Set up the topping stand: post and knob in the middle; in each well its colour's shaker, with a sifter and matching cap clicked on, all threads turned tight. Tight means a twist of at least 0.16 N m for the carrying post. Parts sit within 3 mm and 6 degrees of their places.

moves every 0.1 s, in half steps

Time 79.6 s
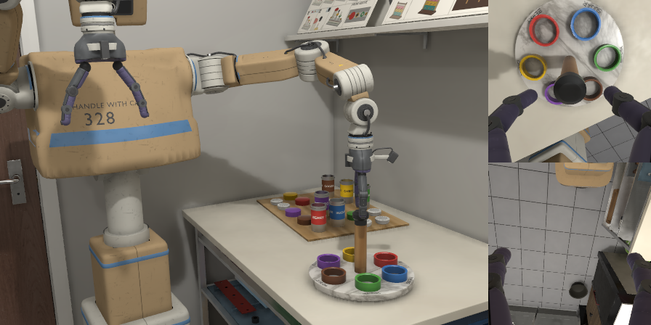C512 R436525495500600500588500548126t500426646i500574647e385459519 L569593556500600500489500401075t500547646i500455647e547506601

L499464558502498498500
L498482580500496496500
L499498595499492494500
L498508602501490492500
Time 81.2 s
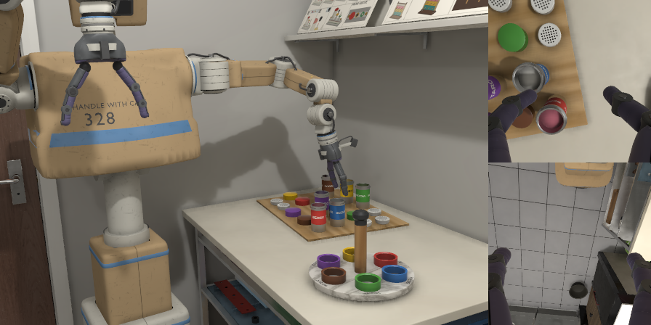C512 R436525495500600500588500548126t500426646i500574647e385459519 L571603635523597504514500401074t500546646i500455647e530515675

L499522593501492490500
L497526572501494492500
L498526552501494494500
L497514524
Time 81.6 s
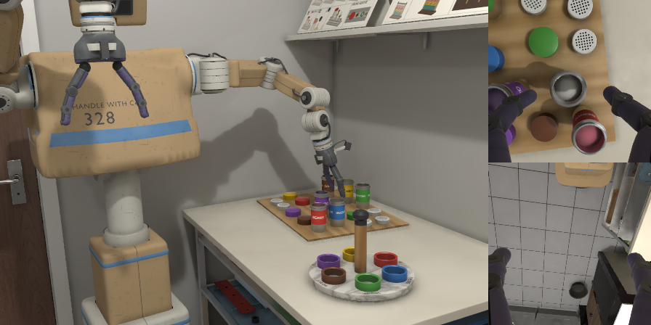C512 R436525495500600500588500548126t500426646i500574647e385459519 L572610652529596506520500402074t500546646i500455647e521516683

hold
hold
hold
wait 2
L498496500
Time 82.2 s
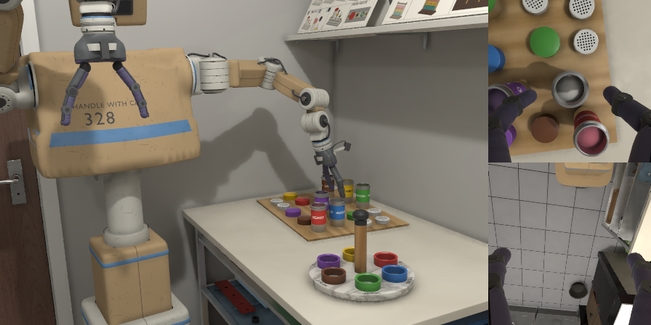C512 R436525495500600500588500548126t500426646i500574647e385459519 L572610652529596506520500402074t500546646i500455647e520516683

L500496498
hold
hold
hold
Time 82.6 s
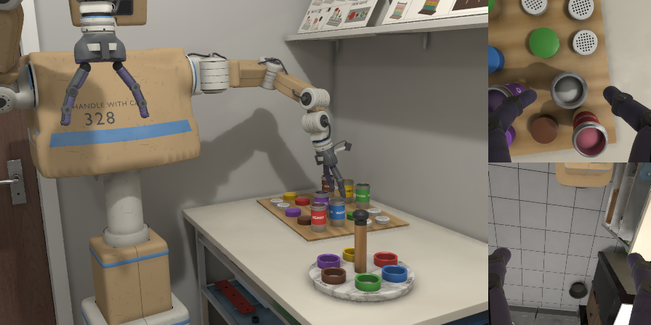C512 R436525495500600500588500548126t500426646i500574647e385459519 L572610652529596506520500402074t500546646i500455647e520516683

L496516502t500495500i500505500
L496536502
L498542502t500495500i500505500
L498540502t500495500i500505500e511516491
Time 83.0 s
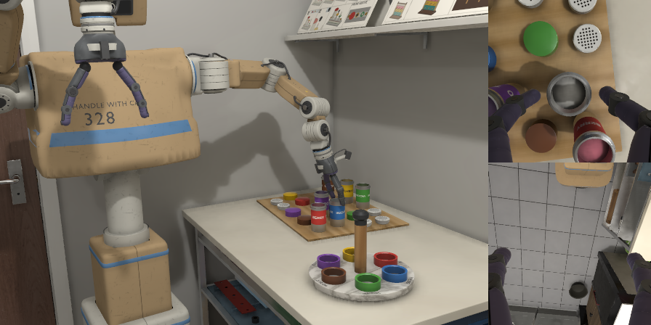C512 R436525495500600500588500548126t500426646i500574647e385459519 L572618652529596506520500402065t500541646i500460647e522517681

L496532502t500495500i500505500e509516491
L496522502t500495500i500505500e509510491
L496508502t500495500i500505500e505506495
L496500500t500495500i500505500
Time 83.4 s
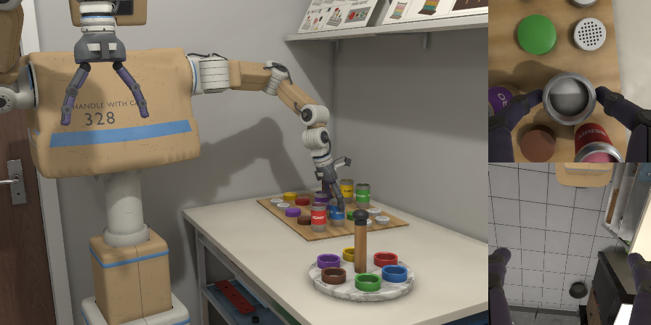C512 R436525495500600500588500548126t500426646i500574647e385459519 L572623652529596506520500402055t500535646i500464647e524520680

Lt500495500i500505500
Lt500495500i500505500
Lt500495500i500505500
Lt500499500i500501500
Lt500495499i500508498
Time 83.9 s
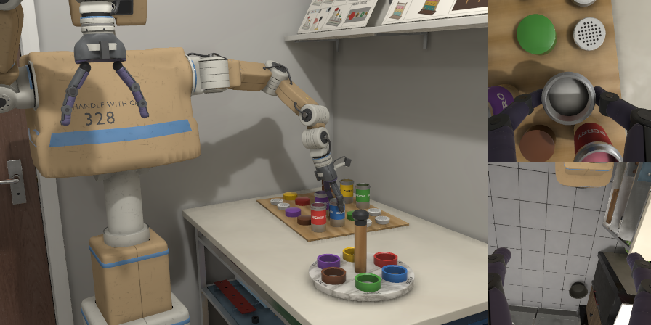C512 R436525495500600500588500548126t500426646i500574647e385459519 L572623652529596506520500402045t500530646i500469647e524520680

Lt500490497i500516496
L498494502t500486496i500521494
L498476498500502500500
L499456490500504500500t500486496i500521494
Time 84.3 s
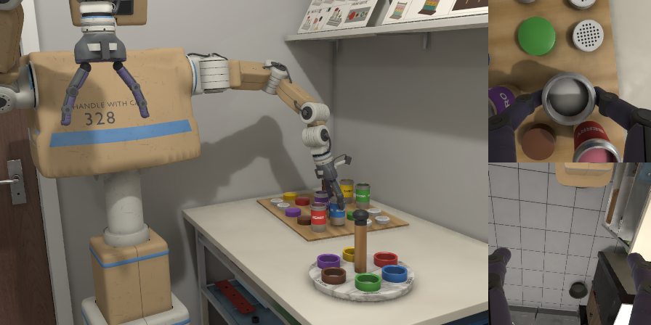C512 R436525495500600500588500548126t500426646i500574647e385459519 L572620652529596505519500402042t500529646i500470646e523519681

L507444461500510500500
L517444429500516500500e531494474
L523460408502520500500e552498456
L529476397502522500500e564498437
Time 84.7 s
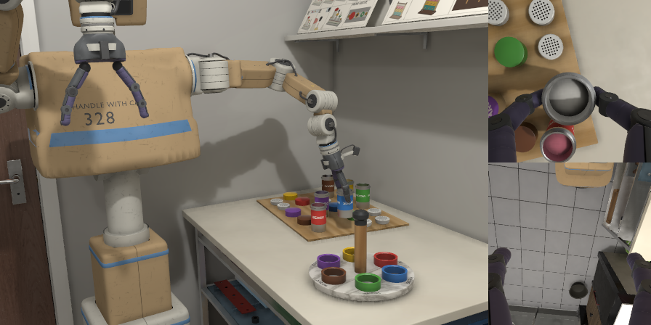C512 R435525495500600500588500548126t500426646i500574647e385459519 L576611638529596502508500400042t500529646i500470646e529517676

L527488394500520500500e563498429
L527492394500520500500e558500422
L525492398500520500500
L525492394498520498500
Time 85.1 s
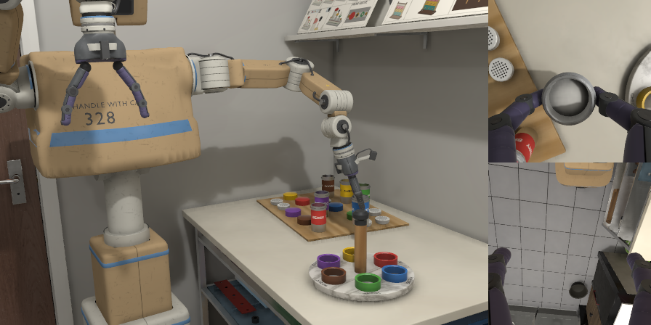C512 R436525495500600500588500548126t500426646i500574647e385459519 L583610612529596498491500400042t500529646i500470646e542517659

L525494398498520498500
L527492394500522500500
L525492396500522500500
L521494398500520500500
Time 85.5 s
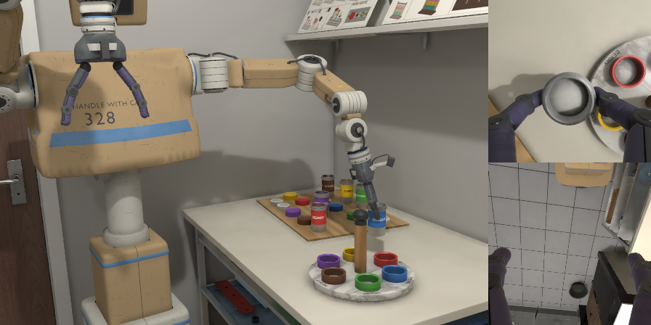C512 R436525495500600500588500548126t500426646i500574647e385459519 L589610589528596493475501403042t500529646i500470646e549515640

L519494396498520498500
L513492395498520498500
L505492396500520500500
L497494393500520500500
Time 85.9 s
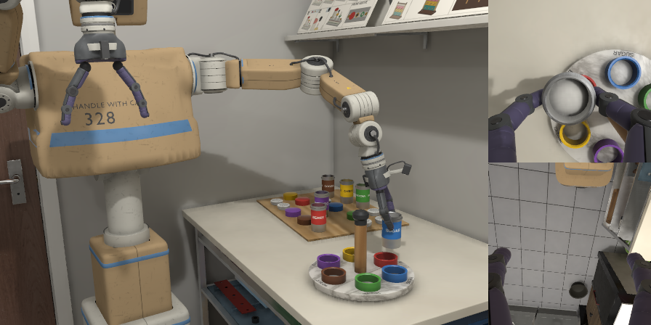C512 R436525495500600500588500548126t500426646i500574647e385459519 L592609565526596489461500408042t500529646i500470646e551516618

L485496393498520498500
L474498400498520498500
L473508426498516498500
L476516449498510498500
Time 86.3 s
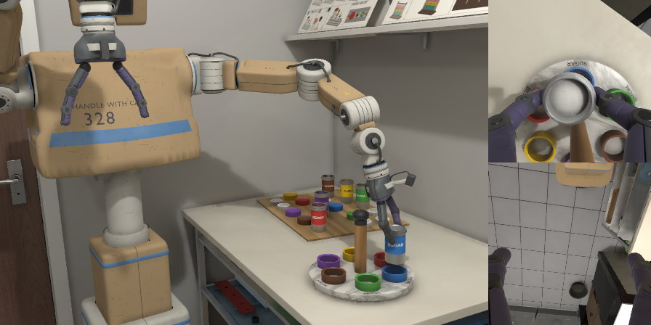C512 R436525495500600500588500548126t500426646i500574647e385459519 L588611546525596485449500414042t500529646i500470646e547518601

L487512476500504500500
L495500493500502500500
hold
hold
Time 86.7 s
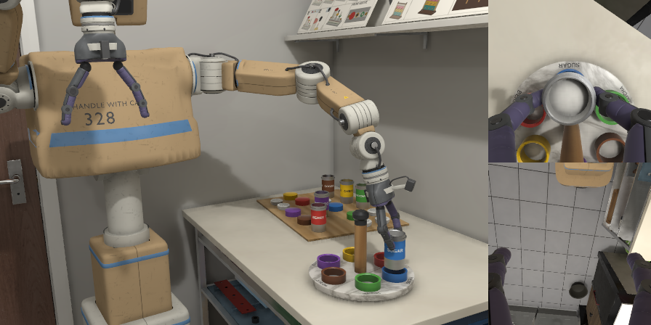C512 R436525495500600500588500548126t500426646i500574647e385459519 L587613544525596485448500415042t500529646i500470646e546520597

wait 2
L496496503
hold
L496494503
hold
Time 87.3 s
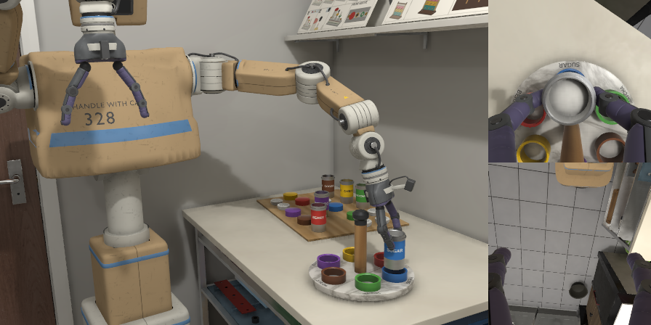C512 R436525495500600500588500548126t500426646i500574647e385459519 L587613544525596485448500415042t500529646i500470646e546520598

hold
hold
L498498502
L498502502
L498506504
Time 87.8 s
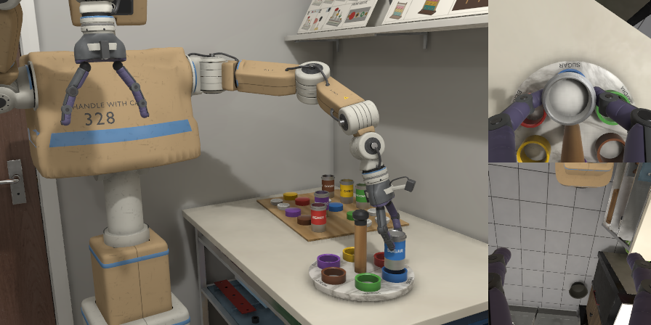C512 R436525495500600500588500548126t500426646i500574647e385459519 L587613544525596485448500415042t500529646i500470646e546520597

L496506502
L496506502
L496506502
L496506502
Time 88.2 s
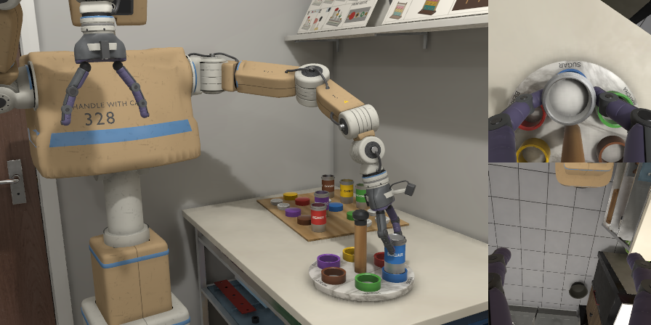C512 R436525495500600500588500548126t500426646i500574647e385459519 L587616544525596485448500415042t500529646i500470646e545522597

L496508503
L496506503
L496506502
L496506502
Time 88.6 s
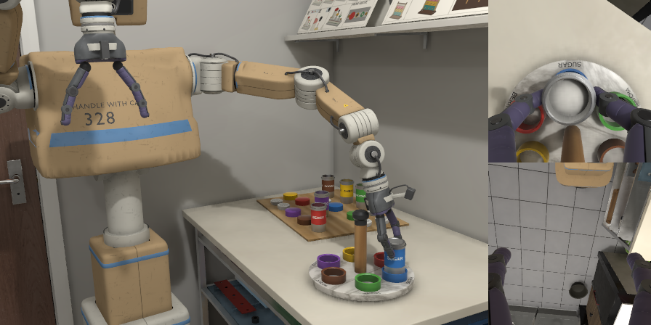C512 R436525495500600500588500548126t500426646i500574647e385459519 L587618544525596485448500415042t500529646i500470646e545523596

L496506502
L498504502
hold
L496496503
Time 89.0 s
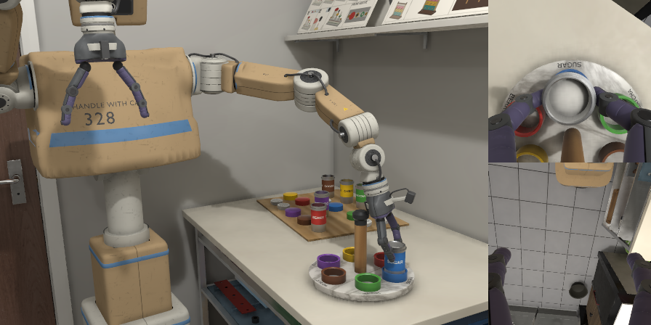C512 R436525495500600500588500548126t500426646i500574647e385459519 L587620544525596485448500415042t500529646i500470646e544524595

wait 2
Lt500492498i500512497
L496494502t500499500i500502500
Lt500502500i500498500
L496488502t500503500i500496500
L496468502t500508500i500492500
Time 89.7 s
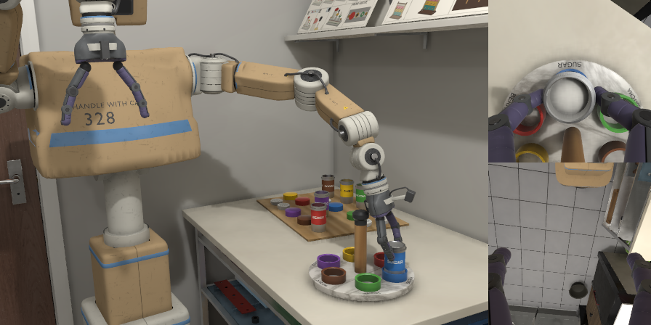C512 R436525495500600500588500548126t500426646i500574647e385459519 L587619544525596485448500415047t500532646i500468647e544524596

L497448506t500516500i500485500
L498434520500498500500t500513500i500488500
L499430538500494498500
L502444567498484498500
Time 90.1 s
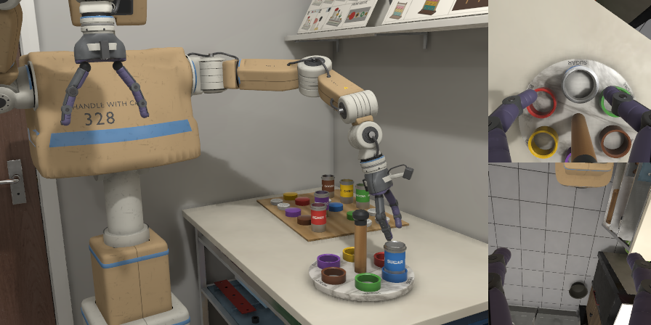C512 R436525495500600500588500548126t500426646i500574647e385459519 L587607548527595485450500414074t500546646i500455647e548516604

L505460593498472496500
L505478605498468496500
L507488610498468496500
L507496610499468494500
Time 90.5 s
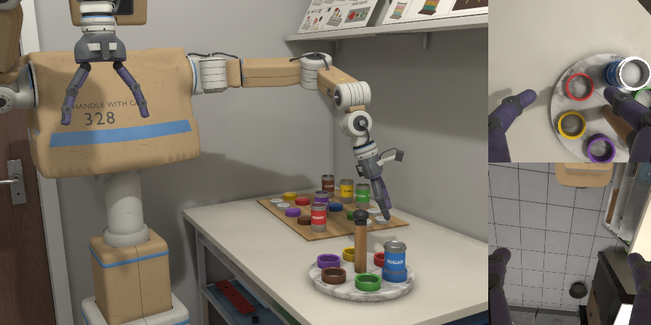C512 R436525495500600500588500548126t500426646i500574647e385459519 L590601573534594491473500404075t500546646i500455647e551513624

L507500610499468494500
L507502606501468494500
L507502608501468494500
L507502608501468494500
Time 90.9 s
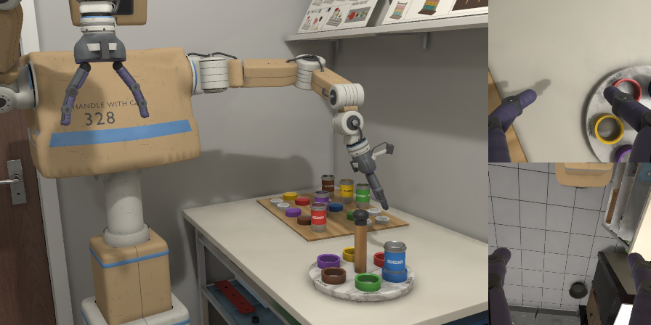C512 R436525495500600500588500548126t500426646i500574647e385459519 L592602597539592499497500400075t500546646i500455647e549515642

L507500606501468494500
L507500606501470494500
L507502606501470494500
L507502606503468494500e474506547
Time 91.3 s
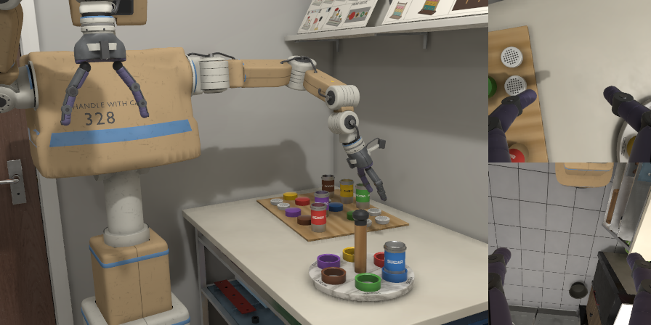C512 R436525495500600500588500548126t500426646i500574647e385459519 L595603620542590509521500402075t500546646i500455647e543516656

L507500606503468494500e476508545
L509500608503468492500e473510539
L507500608503468492500e474510535
L507500606503468494500
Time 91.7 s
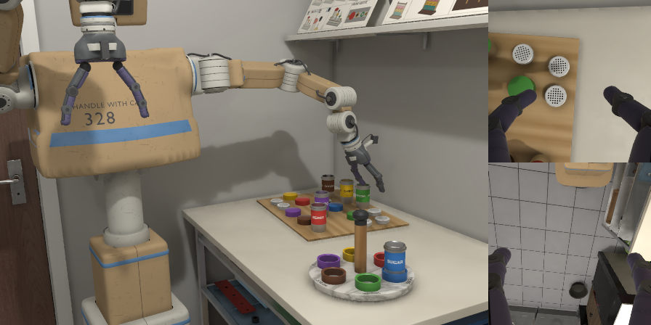C512 R436525495500600500588500548126t500426646i500574647e385459519 L597604641543588519541500409075t500546646i500455647e537518666

L509500608505468495500
L509502608505468495500
L509500604505468495500
L509500606505468495500e493504509
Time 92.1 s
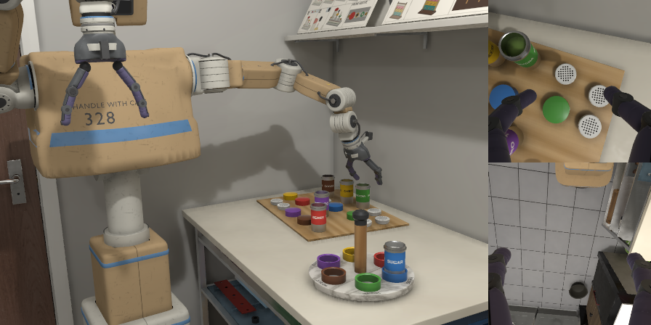C512 R436525495500600500588500548126t500426646i500574647e385459519 L600605668539586533564501423075t500546646i500455647e534518671

L509502608505468493500e496508503
L507506608507468493500e505508493
L508508604507468495500
L508514582504476497500
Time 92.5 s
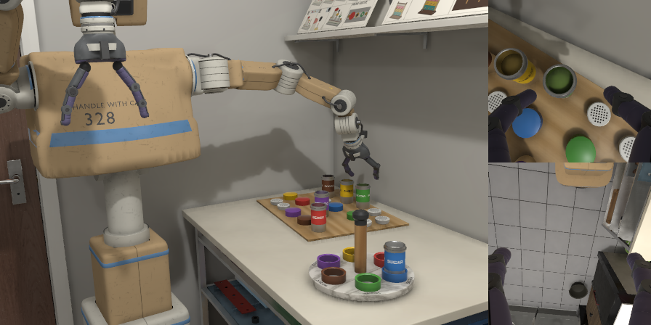C512 R436525495500600500588500548126t500426646i500574647e385459519 L602608691532583545581501441075t500546646i500455647e534519670

L505516555502486496500
L501508528
L497498510502498498500
hold
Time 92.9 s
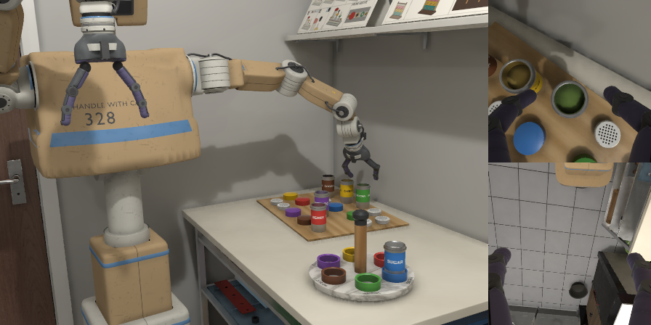C512 R436525495500600500588500548126t500426646i500574647e385459519 L603610696531582547583500445075t500546646i500455647e536520667

L496496500500500500500
L496496500
hold
L494498499t500495500i500505500
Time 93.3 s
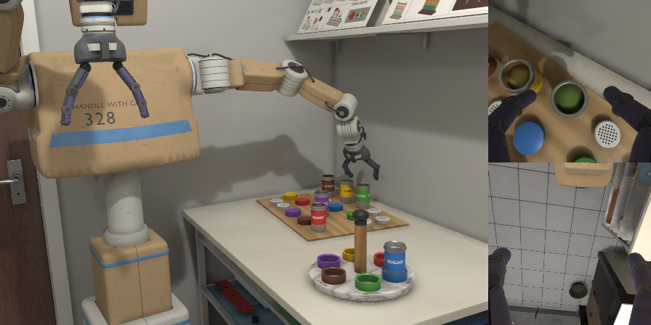C512 R436525495500600500588500548126t500426646i500574647e385459519 L603610696531582547583500445075t500546646i500455647e537520667

L496514500
L500530500500500498500t500495500i500505500
L500536500t500495500i500505500
L492540499t500495500i500505500
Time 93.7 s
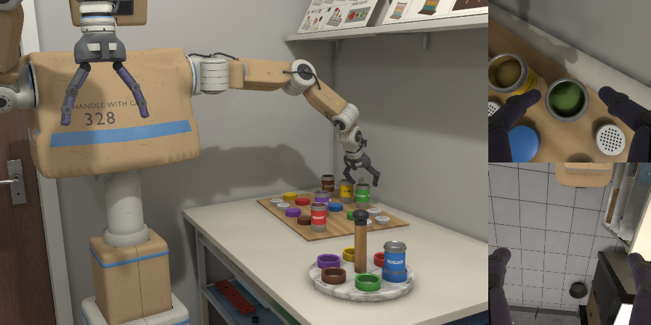C512 R436525495500600500588500548126t500426646i500574647e385459519 L604618696532582548583500445062t500540646i500461647e542519658

L492534499498500502500t500495500i500505500
L494522501t500495500i500505500
L494510501t500495500i500505500
Lt500495500i500505500
